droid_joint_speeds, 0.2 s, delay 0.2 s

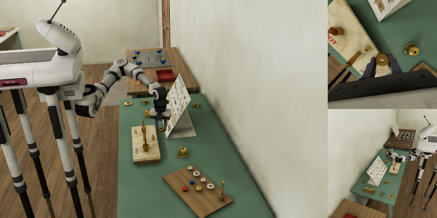R joints -60 109 90 124 74 79 46, 634 -23 137, 0 -1 -100, 95 -31 0, 35. Torso joints 674. Base. Camera 474 -1448 1027, 11 88 -47, 99 -14 -3

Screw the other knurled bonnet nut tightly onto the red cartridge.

[-0.72, -0.06, -0.21, 0.34, -0.02, 0.07, -0.37, 0.78, 0.004, 0.000, 0.000, 0.00]
